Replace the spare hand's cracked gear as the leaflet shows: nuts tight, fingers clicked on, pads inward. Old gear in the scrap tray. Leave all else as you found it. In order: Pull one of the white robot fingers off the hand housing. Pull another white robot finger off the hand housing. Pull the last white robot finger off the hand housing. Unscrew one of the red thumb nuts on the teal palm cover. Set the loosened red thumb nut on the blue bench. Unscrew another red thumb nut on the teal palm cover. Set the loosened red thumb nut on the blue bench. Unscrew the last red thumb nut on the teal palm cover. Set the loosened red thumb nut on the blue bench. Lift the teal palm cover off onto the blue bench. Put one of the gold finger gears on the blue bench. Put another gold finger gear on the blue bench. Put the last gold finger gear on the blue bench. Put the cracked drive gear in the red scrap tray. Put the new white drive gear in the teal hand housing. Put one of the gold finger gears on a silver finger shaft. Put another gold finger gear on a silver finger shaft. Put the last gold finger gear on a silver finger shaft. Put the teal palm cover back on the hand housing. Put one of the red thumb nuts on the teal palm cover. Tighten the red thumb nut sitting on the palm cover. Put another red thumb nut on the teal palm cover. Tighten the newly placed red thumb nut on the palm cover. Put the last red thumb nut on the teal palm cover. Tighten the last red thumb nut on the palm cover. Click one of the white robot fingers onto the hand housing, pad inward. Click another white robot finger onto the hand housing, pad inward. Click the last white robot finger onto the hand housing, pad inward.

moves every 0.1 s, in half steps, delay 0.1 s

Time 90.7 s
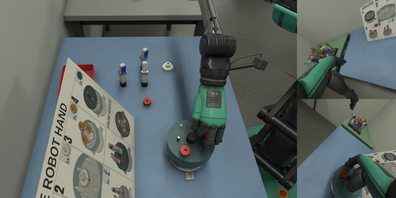C552 R545640339498600503486502401032t515523624i524570625m506570625r490540565l478540558e543576446 L589609271501600500575499566096t515512623i521394624m504394625r488393622l472396602e680601270

R502496497499590502500
R504498498500598500500
R503500499500608500500l500499501e497468407
R503500499501616503500
R503504499502620501500e509480378
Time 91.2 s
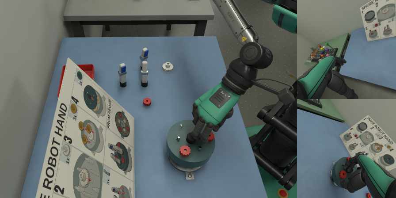C552 R545639338499600500414499449032t515523624i524570625m506570625r490540566l479540559e542571432 L589610271501600500575499567096t515512623i521394624m504394625r488393622l472396602e680601270

R504510498502616501500t500502500i499498500m500498500
R503510499502598501500t500505500i499495500m500496500
R503510499503576499500m500496500e512512433
R502506501503544499500t500499500i500495500m500496500e509504461
R502502501503516499500i500495500m500496500
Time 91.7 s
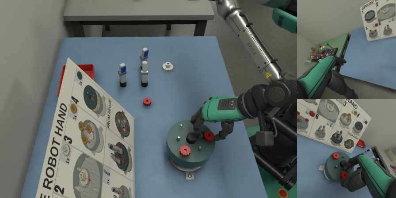C552 R545641338497600500408497540025t515526624i523566625m506566625r490540566l479539560e545571406 L589610271501600500575499567096t515512623i521394624m504394625r488393622l472396602e681601270

Ri500495500m500496500
Ri500495500m500496500
Ri500499500m500496500
R503500499498496499500m500495500
R503500499498476499500t500505499i500496499m500499499
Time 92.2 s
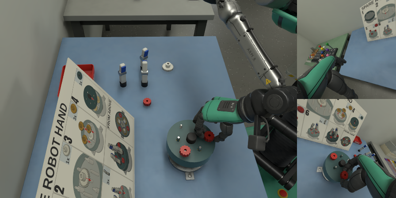C552 R545641338497600501411497546022t515524624i524561626m506561625r490540566l479539560e545571404 L589610271501600500575499567096t515512623i521394624m504394625r488393622l472396602e680601270

R504498498500448500500t501515497i499491497m500495497r500500498l500501498
R503500499500416500500t502524493i498487496m499490495r500500497l501500497e487492565
R503500499498392499500t502524492i497485494m499488494l501501497
R503498502498382499500t503524492i497485495m499487495r500500497l501501497e488504614
R503498502500382500500r500500497
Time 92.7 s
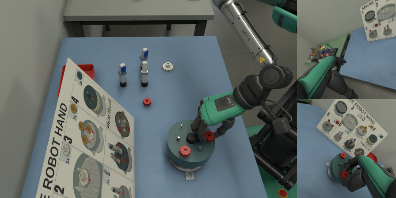C552 R545641338498600501402498480017t515529624i524561626m506560625r490540563l479540557e542570418 L589610271501600500575499567096t515512623i521394624m504394625r488393622l472396602e681601270

R503498502500386500500i497484495l500500498e500526607
R505500503498392499500r500500497l500500498
R504500505498400499500
R502500504498412499500i498483494r500501497l500501498e507518544
R502500504498418499500
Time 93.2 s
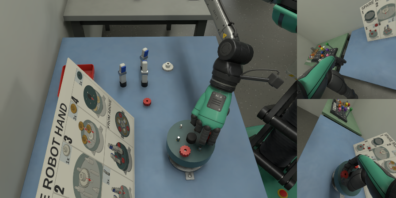C552 R545641338498600502456501410017t515529624i524562626m505560626r490540559l479540554e543576442 L589610271501600500575499567096t515512623i521394624m504394625r488393622l472396602e681601270

R502500504499420497500
R500500504501420498500m500487494r499501499l500501498
R500500504500420500500
R500500504501414498500
R499500506501402498500r500501499
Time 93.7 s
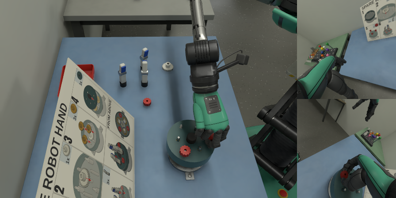C552 R546642338498600502530503405017t515529624i526561626m506560626r490542557l478542551e542581443 L589610271501600500575499567096t515512623i521394624m504394625r488393622l472396602e681601270

R499500506501392498500e487518423
R498500503501384498500
R498500503501380498500
R498500503501380498500e508508388
R496498502502390501500
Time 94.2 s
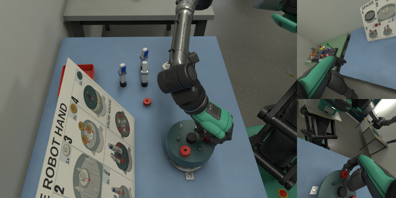C552 R546641338499600501599501485016t514529624i526560626m506561626r490542556l478542550e539586421 L589610271501600500575499567096t515512623i521394624m504394625r488393622l472396602e681601270

R497496501502410501500e518494422
R496494502502440501500t505522492i495484493r500501500
R496494502502472501500
hold
hold
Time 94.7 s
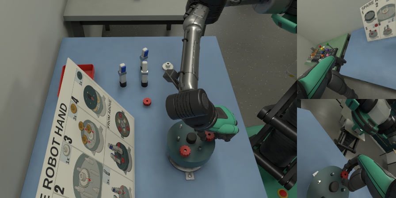C552 R546640338499600501591501542017t514529624i524561626m506560625r490543556l478542550e542586404 L589610271501600500575499566096t515512623i521394624m504394625r488393622l472396602e680601270

R497490501
R496478502502502501500t504518495i498486495m500491496
R490466513500520500500t503515496i498488496m500492497
R484462528500540500500t503513496i498489496m500494497
R477470540500558500500t502512497i498490497m500495498e485486580
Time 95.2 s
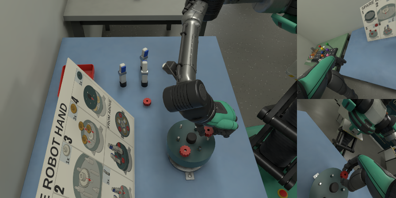C552 R544636340498600502595501533018t515527624i524561626m506560625r490543556l478542550e542584406 L589610271501600500575499567096t515512623i521394624m504394625r488393622l472396602e680601270

R472484548501572498500t502511497e488492600
R467494555501584498500t501510498i499491497m500496499e494500617
R464500560501590498500m500497499e504504628
R463500562501594498500t501510498i499492497
R465504563501594498500t501510498
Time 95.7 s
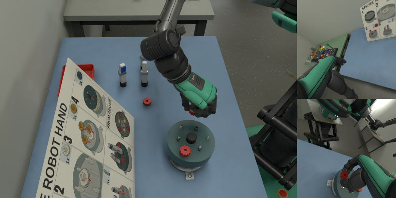C552 R537633352499600503595502469018t515526624i524560626m506559625r490543556l478542550e540583434 L589610271501600500575499566096t515512623i521394624m504394625r488393622l472396602e681601270

R465506563501594498500i498493498m500498499
R464508560501594498500
R464514560500594500500
R463520562498594499500
R465534563499594497500t502509498
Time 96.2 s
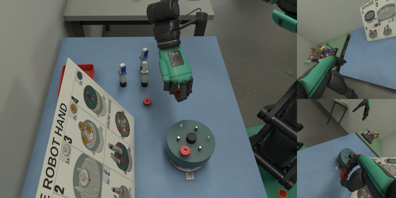C552 R527636369501600503535502406019t515526624i524560626m506560625r490543556l478542550e551588465 L589610271501600500575499567096t515512623i521394624m504394625r488393622l472396602e681601270

R467552560499590497500e559530565
R472578548500574500500i499493498e548526545
R479596536500556500500e530518524
R489586519500532500500e514510508
R498568508502512501500
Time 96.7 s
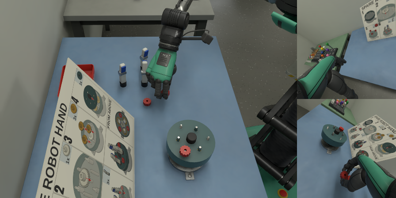C552 R519655383503600499460500409019t515526624i524560626m506560625r490543556l478542550e564595481 L589609271501600500575499567096t515512623i521394624m504394625r488393622l472396602e680601270

R499544502502502501500
R500526500
R500514500
R502512501t501507498i499495498m500498499
Rt500502500i499498500m500499500
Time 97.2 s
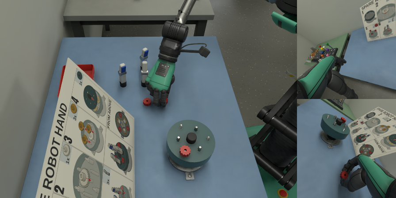C552 R519664383502600499458501409019t515526624i524560626m506560625r490543556l478542550e564596480 L589610271501600500575499567096t515512623i521394624m504394625r488393622l472396602e680601270

R500502500t500499500i500501500m500501500
Rt500499500i500501500m500502500
Rt500498500i500502500m500502500
Rt500498500i500502500m500503500
Rt500495500i500507500m500507500r500499501l500499501
Rt500497500i500508499m500508500r500500503l501497503
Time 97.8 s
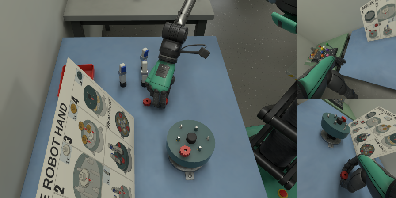C552 R519665383502600500458501409025t515523624i524563626m506563625r490543556l478542550e563596480 L589610271501600500575499567096t515512623i521394624m504394625r488393622l472396602e680601270

Rt500499500r500498506l500499504
Rt500503500r500499503l500499503
Ri499500500r500497504l500499505
Rr500498504l501499504
Rl501500504
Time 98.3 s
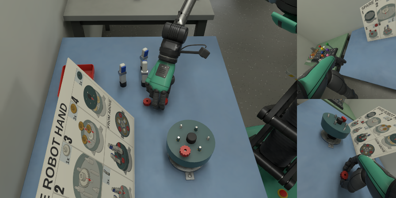C552 R519665383502600500458501409032t515523624i524570625m506570625r490540562l478539557e563596480 L589610271501600500575499567096t515512623i521394624m504394625r488393622l472396602e680601270

hold
Rr500501501
R500496500r500501501
R500484500
R500466500
R501440498500504500500
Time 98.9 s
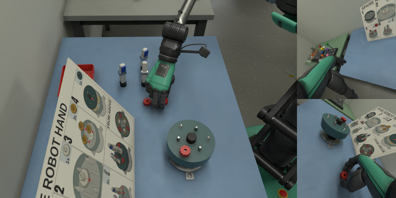C552 R519664383502600500458501409031t515524624i523570625m506570625r490540566l479539559e564596480 L589610271501600500575499567096t515512623i521394624m504394625r488393622l472396602e680601270

R502418492500510500500
R505408475500526500500
R509410457503546499500
R513430438503564499500
R515450428502578501500
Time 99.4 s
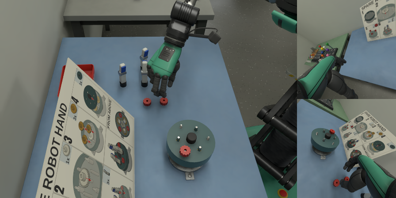C552 R519642378502600499440500420031t515524624i523570625m506570625r490540566l479539559e562594479 L589610271501600500575499567096t515512623i521394624m504394625r488393622l472396602e680601270

R515468420502586501500e419454389
R516482414502592501500e419444354
R517492412503594502500e431448329
R518496411503596502500e453458312
R519498409503596499500e478470308
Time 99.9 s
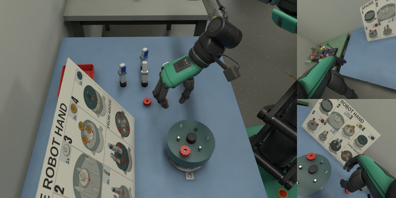C552 R523634357498600499401498488031t515524624i523570625m506570625r490540566l479539559e543582448 L589610271501600500575499567096t515512623i521394624m504394625r488393622l472396602e680601270

R521500410503594499500e505472315
R520502414503592499500e530464327
R518502418503590499500e551462342
R515506432501574498500e556474370
R512510449500552500500e548488410
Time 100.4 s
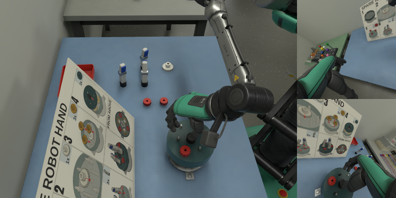C552 R528634334498600501427498568031t515524624i523570625m506570625r490540566l479539559e546573400 L589610271501600500575499567096t515512623i521394624m504394625r488393622l472396602e680601270

R506510474499528502500e529496450
R501502491497510501500
hold
R499500502500500500500
hold
